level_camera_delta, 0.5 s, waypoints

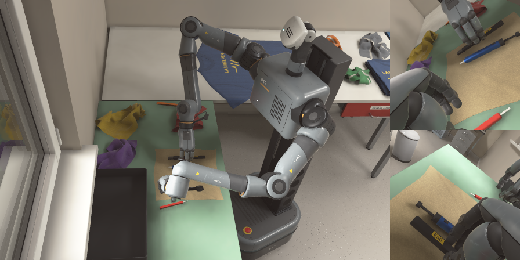R 75 1314 1111, 1 100 0, 3 0 -100, 9, tips 16 33 123, 25 58 125, 6 59 125, -13 54 120. L 5 1277 876, -1 100 0, 32 0 -95, 32, tips 17 -22 124, 26 -71 124, 6 -71 124, -15 -71 121. Base. Camera 2133, 6 72 70, 100 -8 0

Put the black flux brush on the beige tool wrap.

R501510498500500500491t502513496i499492497m500496498r500499500 L500500500500500500499t500500500i500500500m500499500r500500500 B500500500
